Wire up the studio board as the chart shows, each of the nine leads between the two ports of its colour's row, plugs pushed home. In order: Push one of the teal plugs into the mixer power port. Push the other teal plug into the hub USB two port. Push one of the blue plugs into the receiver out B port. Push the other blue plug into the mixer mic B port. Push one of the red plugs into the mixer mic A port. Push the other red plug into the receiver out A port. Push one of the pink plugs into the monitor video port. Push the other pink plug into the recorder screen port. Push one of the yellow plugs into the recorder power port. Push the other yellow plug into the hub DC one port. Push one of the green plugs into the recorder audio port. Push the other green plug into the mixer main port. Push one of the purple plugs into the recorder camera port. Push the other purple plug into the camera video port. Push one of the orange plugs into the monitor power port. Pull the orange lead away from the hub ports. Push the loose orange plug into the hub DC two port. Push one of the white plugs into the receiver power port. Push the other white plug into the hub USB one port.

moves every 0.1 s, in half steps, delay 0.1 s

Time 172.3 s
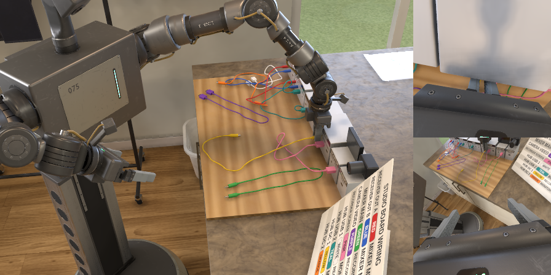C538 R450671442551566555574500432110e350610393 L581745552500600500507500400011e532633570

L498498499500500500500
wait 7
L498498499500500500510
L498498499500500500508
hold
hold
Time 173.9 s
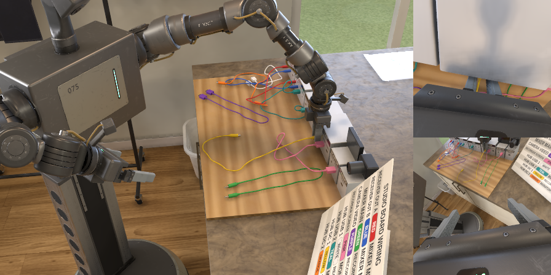C538 R449671441551566555574500432110e350610393 L581744552500600500507500400019e532632570

L475446498499500502508e489464536
L459446496e488462547
L442462496e487466548
L427482496e487470542
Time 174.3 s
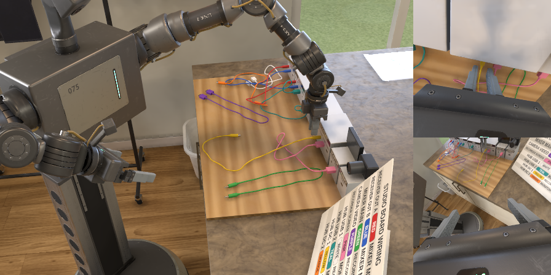C538 R449671441551566555574500432110e350610393 L574735552499600500507500400027e530624579

L419498495
L428506494
L453508496
L477508498
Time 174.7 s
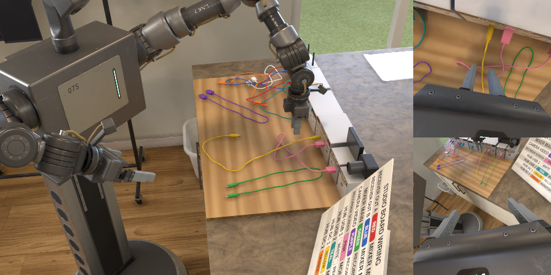C538 R449671442551566555574500432110e350610393 L560734551499600500507500400027e528621584

L492508499
hold
hold
hold
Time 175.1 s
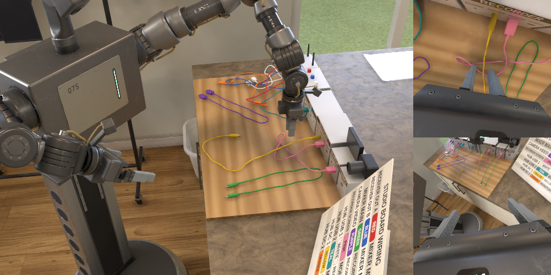C538 R449671441551566555574500432110e350610393 L558736551499600500507500400027e528621584

hold
hold
R500502500e503494497 L500502500e503498497
Re506488494 Le508494494
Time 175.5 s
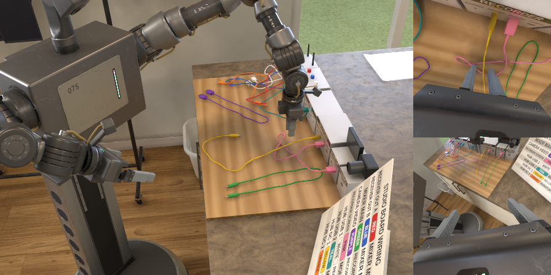C538 R449671441551566555574500432110e351610392 L558736551499600500507500400027e528621584

Re509482493 Le509492493
Re510480491 Le511490493
Re510480491 L500500500e509490493
R500498500e509482493 L500498500e508490494
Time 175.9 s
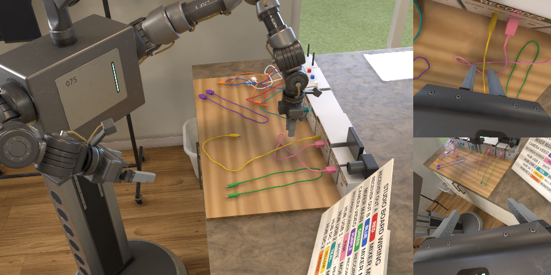C538 R449671441551566555574500432110e353606391 L558736551499600500507500400027e530619583

Re506488496 Le506494496
hold
hold
hold
